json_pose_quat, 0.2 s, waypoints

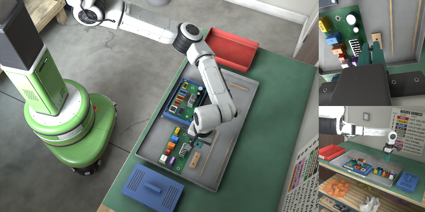R 802 -258 95, -1 0 -100, 98 -22 -1, 8. Base. Camera 770 -751 1187, -13 49 -86, 97 24 -1
{"arm": {"position": [0.802, -0.258, 0.095], "rotation": [0.004, -0.780, -0.626, 0.003], "gripper": 0.008}, "base": [0.000, 0.000, 0.000]}

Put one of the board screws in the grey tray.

{"arm": {"position": [0.807, -0.278, 0.075], "rotation": [0.001, -0.780, -0.626, 0.000], "gripper": 0.000}}
